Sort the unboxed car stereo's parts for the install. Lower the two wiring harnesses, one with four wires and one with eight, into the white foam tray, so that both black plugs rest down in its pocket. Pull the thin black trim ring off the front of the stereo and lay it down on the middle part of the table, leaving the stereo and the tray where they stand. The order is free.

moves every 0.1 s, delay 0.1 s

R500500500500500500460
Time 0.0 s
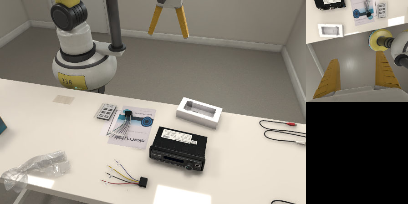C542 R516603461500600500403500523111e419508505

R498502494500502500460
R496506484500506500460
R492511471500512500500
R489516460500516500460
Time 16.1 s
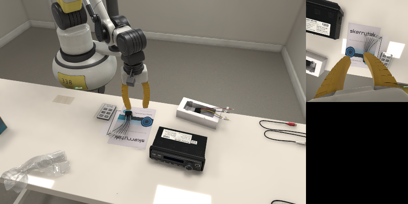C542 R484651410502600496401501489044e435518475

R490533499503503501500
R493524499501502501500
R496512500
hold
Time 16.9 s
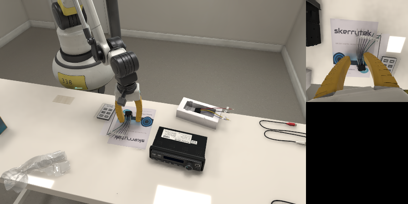C542 R478666409500600500400500495044e440526464

R498504500500505500500
R497503501500505500500
R497503501500505500500
R497503500500505500500
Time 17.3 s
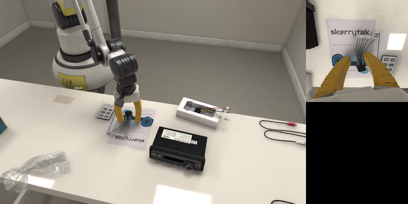C542 R477668410500600500400500502044e440526463

R497503499500505500500
R497503500500505500500
R498503500500504500500
R499503500
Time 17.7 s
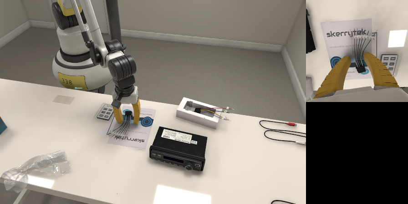C542 R475669410500600500400500510044e440527462

R500503500
hold
R500500500
hold
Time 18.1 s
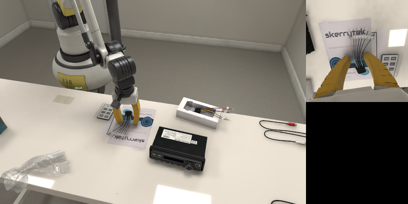C542 R475670410500600500401500511044e440527462

hold
hold
hold
hold
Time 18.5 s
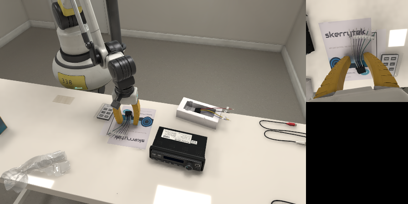C542 R475670410500600500401500511044e440527462

R500500500500500500490
R500500500500500500490
R500501500500500500490
hold
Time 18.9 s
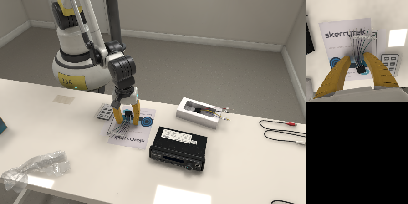C542 R475670410500600500401500511043e440527462

R501501500500500500490
R501500500500500500490
R500500500500500500490
R499500500500500500490
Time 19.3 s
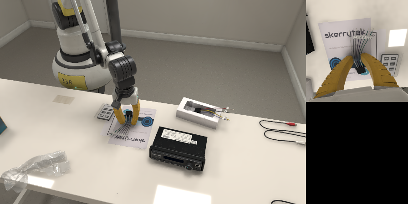C542 R475670410500600500401500511021e440528462

R500500500500500500481
hold
hold
hold
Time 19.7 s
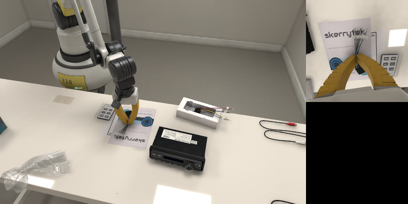C542 R475670410500600500401500511000e440528462

hold
hold
hold
hold
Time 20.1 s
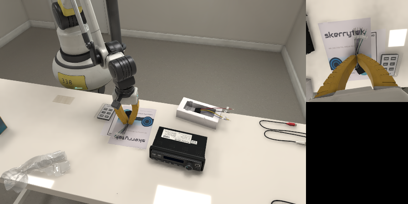C542 R475670410500600500401500511000e440528462

hold
R500493500
R500484500
R499475501
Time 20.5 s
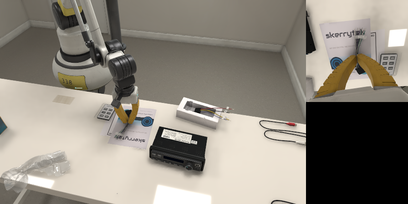C542 R475668409500600500401500511000e440527462

R500470500
R500472500
R500478500
R500488500
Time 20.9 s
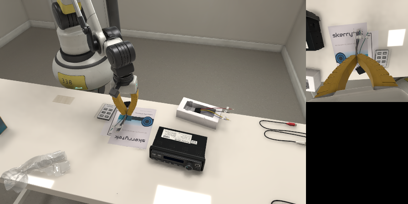C542 R475656410500600500401500511000e435520470

R500496500
hold
hold
hold
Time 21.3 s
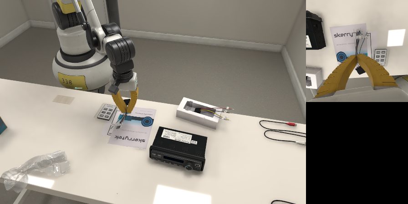C542 R475654410500600500401500511000e433519472

hold
R502490500499499500500
R506480501498496500500
R517473503494491500500
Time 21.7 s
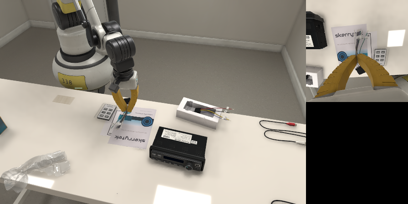C542 R476651410500600499400500509000e432518473

R530471503490485500500
R543477505486480499500
R551487507484476497500
R557495508483474495500
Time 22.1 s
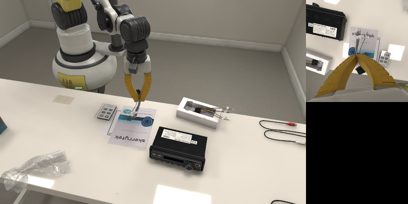C542 R491640411502599483401500485000e431514483

R560499508483474493500
R561501508484473491500
R560501508485473490500
R558503509486474489500
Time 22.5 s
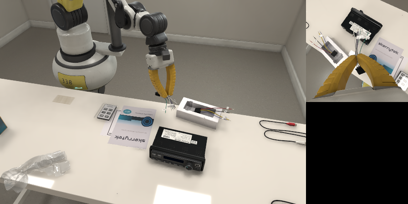C542 R517640415522591464415500448000e437515487

R556505509488476488500
R549509507491480489500
R542513506493483491500
R530515505496489493500
